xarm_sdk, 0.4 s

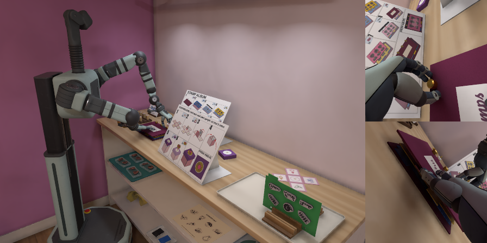R 344 200 2, 14 14 -98, 66 73 20, 41, tips 58 73 73, 29 123 78, 5 132 81, -19 124 78. L 505 261 49, 0 0 -100, -93 36 1, 29, tips 12 -19 104, 20 -60 105, 5 -60 105, -8 -34 56. Base. Camera 556 -1409 690, 3 94 -34, 100 -3 0
right.set_servo_cartesian([343.9, 200.3, 1.9, 168.6, 0.6, 137.8])
right.set_gripper_position(434)
right.move_thumb(57.8, 73.5, 72.6)
right.move_index(29.0, 122.6, 78.0)
right.move_middle(4.7, 132.0, 81.4)
right.move_ring(-19.2, 124.0, 77.8)
left.set_servo_cartesian([505.2, 260.9, 49.5, 179.7, 0.1, -111.4])
left.set_gripper_position(305)
left.move_thumb(12.4, -18.6, 104.4)
left.move_index(19.7, -60.4, 105.5)
left.move_middle(5.3, -59.9, 104.9)
left.move_ring(-8.5, -34.1, 55.7)
base.move(0.0, 0.0, 0.0)

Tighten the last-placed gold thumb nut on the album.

right.set_servo_cartesian([344.3, 198.6, -2.6, 170.0, 0.4, 137.5])
right.set_gripper_position(278)
right.move_thumb(53.4, 77.2, 71.7)
right.move_index(29.5, 121.6, 79.1)
right.move_middle(6.3, 120.7, 94.4)
right.move_ring(-19.2, 124.1, 78.8)
left.set_servo_cartesian([506.8, 260.0, 49.0, 179.9, 0.3, -75.6])
left.move_thumb(12.3, -18.3, 104.6)
left.move_index(19.5, -60.9, 105.6)
left.move_middle(5.1, -60.4, 105.1)
left.move_ring(-8.5, -34.2, 55.7)
base.move(0.0, -0.1, 0.0)
